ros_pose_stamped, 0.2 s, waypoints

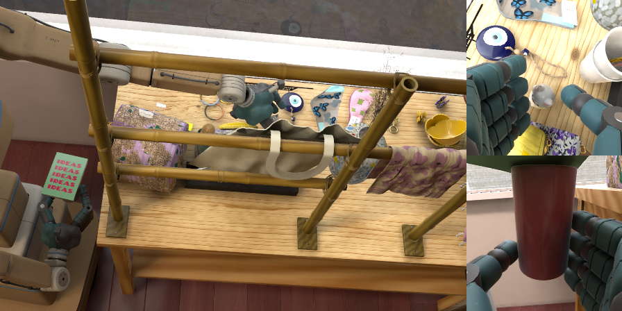R 220 104 682, -8 99 7, 99 9 -8, 61, tips 0 -45 180, 43 41 183, 14 41 183, -14 41 183, -43 41 183. L 808 411 853, 56 18 -81, 44 -89 10, 42, tips 0 36 181, 43 -32 183, 14 -32 183, -14 -32 183, -43 -32 183. Camera 646 -526 2448, 3 44 -90, 98 15 11
right_pose: {position: {x: 0.2203, y: 0.1042, z: 0.6821}, orientation: {x: -0.480, y: -0.483, z: -0.474, w: 0.558}}
right_gripper: {position: 0.0606}
right_thumb: {thumb_x: 0.0000, thumb_y: -0.0453, thumb_z: 0.1802}
right_index: {index_x: 0.0427, index_y: 0.0411, index_z: 0.1831}
right_middle: {middle_x: 0.0142, middle_y: 0.0412, middle_z: 0.1831}
right_ring: {ring_x: -0.0142, ring_y: 0.0412, ring_z: 0.1831}
right_little: {little_x: -0.0427, little_y: 0.0411, little_z: 0.1831}
left_pose: {position: {x: 0.8077, y: 0.4108, z: 0.8529}, orientation: {x: -0.922, y: -0.233, z: -0.309, w: 0.021}}
left_gripper: {position: 0.0418}
left_thumb: {thumb_x: 0.0000, thumb_y: 0.0358, thumb_z: 0.1806}
left_index: {index_x: 0.0427, index_y: -0.0318, index_z: 0.1832}
left_middle: {middle_x: 0.0142, middle_y: -0.0318, middle_z: 0.1832}
left_ring: {ring_x: -0.0142, ring_y: -0.0318, ring_z: 0.1832}
left_little: {little_x: -0.0427, little_y: -0.0318, little_z: 0.1832}

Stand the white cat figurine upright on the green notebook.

right_pose: {position: {x: 0.2202, y: 0.1044, z: 0.6828}, orientation: {x: -0.480, y: -0.483, z: -0.475, w: 0.559}}
right_gripper: {position: 0.0452}
right_thumb: {thumb_x: 0.0000, thumb_y: -0.0224, thumb_z: 0.1758}
right_index: {index_x: 0.0427, index_y: 0.0289, index_z: 0.1804}
right_middle: {middle_x: 0.0142, middle_y: 0.0289, middle_z: 0.1804}
right_ring: {ring_x: -0.0142, ring_y: 0.0289, ring_z: 0.1805}
right_little: {little_x: -0.0427, little_y: 0.0303, little_z: 0.1815}
left_pose: {position: {x: 0.8085, y: 0.4111, z: 0.8412}, orientation: {x: -0.922, y: -0.232, z: -0.310, w: 0.022}}
left_gripper: {position: 0.0419}
left_thumb: {thumb_x: 0.0000, thumb_y: 0.0357, thumb_z: 0.1807}
left_index: {index_x: 0.0427, index_y: -0.0322, index_z: 0.1833}
left_middle: {middle_x: 0.0142, middle_y: -0.0322, middle_z: 0.1833}
left_ring: {ring_x: -0.0142, ring_y: -0.0322, ring_z: 0.1833}
left_little: {little_x: -0.0427, little_y: -0.0322, little_z: 0.1833}
